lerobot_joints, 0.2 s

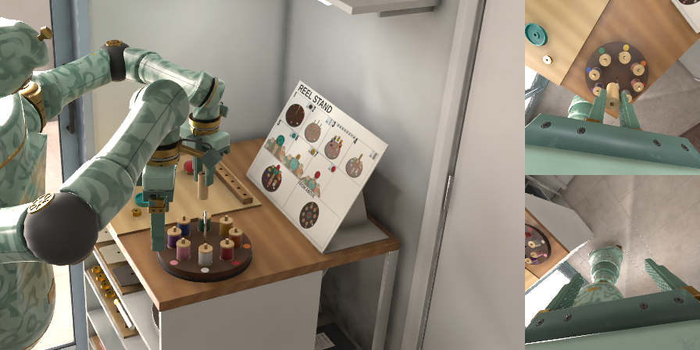R joints 130 42 -93 114 -101 122 -149, 376 -168 366, 0 0 -100, 0 -100 0, 110. L joints 100 62 -91 111 129 -112 135, 441 307 195, 0 0 -100, 76 -65 0, 22. Torso joints 351. Base. Camera 453 -1327 1086, 6 88 -47, 100 -5 5
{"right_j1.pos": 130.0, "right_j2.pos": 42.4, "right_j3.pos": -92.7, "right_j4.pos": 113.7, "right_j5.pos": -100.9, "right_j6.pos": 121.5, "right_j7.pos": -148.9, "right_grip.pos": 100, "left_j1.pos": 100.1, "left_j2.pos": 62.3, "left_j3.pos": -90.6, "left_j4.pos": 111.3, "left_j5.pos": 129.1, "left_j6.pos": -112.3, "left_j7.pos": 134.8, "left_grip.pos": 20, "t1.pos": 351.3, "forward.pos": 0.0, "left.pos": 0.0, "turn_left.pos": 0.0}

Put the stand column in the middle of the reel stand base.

{"right_j1.pos": 130.0, "right_j2.pos": 42.4, "right_j3.pos": -92.6, "right_j4.pos": 113.7, "right_j5.pos": -100.8, "right_j6.pos": 121.5, "right_j7.pos": -148.8, "right_grip.pos": 100, "left_j1.pos": 98.2, "left_j2.pos": 59.7, "left_j3.pos": -90.3, "left_j4.pos": 111.5, "left_j5.pos": 126.6, "left_j6.pos": -110.3, "left_j7.pos": 133.2, "left_grip.pos": 0, "t1.pos": 351.3, "forward.pos": 0.0, "left.pos": 0.0, "turn_left.pos": 0.0}
